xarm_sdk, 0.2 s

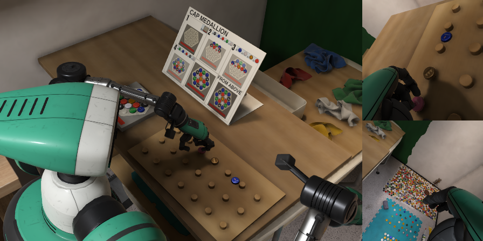R 409 -422 1225, 0 0 -100, 100 0 0, 96, tips 15 -12 123, 21 106 124, 4 106 125, -13 107 122, -28 104 102. L 484 112 896, -3 1 -100, -81 59 3, 23, tips 17 -20 107, 16 -73 107, 7 -44 74, -10 -40 67, -21 -39 59. Base. Camera -70 -586 1914, 41 58 -70, 82 -57 0
right.set_servo_cartesian([409.1, -421.6, 1225.2, 179.9, 0.0, 90.0])
right.set_gripper_position(850)
right.move_thumb(14.9, -12.0, 123.1)
right.move_index(21.1, 105.6, 124.2)
right.move_middle(3.9, 106.3, 125.3)
right.move_ring(-12.5, 106.7, 121.6)
right.move_little(-28.2, 104.4, 102.2)
left.set_servo_cartesian([484.0, 112.4, 895.6, 178.3, -0.3, -126.1])
left.set_gripper_position(206)
left.move_thumb(16.7, -20.4, 106.9)
left.move_index(16.5, -73.4, 107.4)
left.move_middle(6.5, -43.8, 73.9)
left.move_ring(-10.1, -40.5, 66.5)
left.move_little(-21.3, -39.3, 59.3)
base.move(0.0, 0.0, 0.0)

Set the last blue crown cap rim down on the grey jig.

right.set_servo_cartesian([409.0, -421.8, 1225.1, 179.9, -0.1, 90.0])
left.set_servo_cartesian([499.1, 60.2, 896.2, 178.8, -0.4, -121.1])
left.move_thumb(16.2, -19.7, 107.2)
left.move_index(16.4, -73.4, 107.3)
left.move_middle(6.5, -44.0, 73.5)
left.move_ring(-10.1, -40.6, 66.6)
left.move_little(-21.0, -39.3, 59.3)
base.move(0.0, 0.1, 0.0)
